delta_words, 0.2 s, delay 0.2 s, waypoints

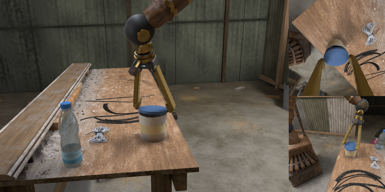R 26 333 958, 13 92 38, -94 0 33, 113. Camera 462, -1 29 96, 100 3 0

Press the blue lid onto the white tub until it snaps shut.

R left 2 down 4 near 8 tipaway 0 close 7
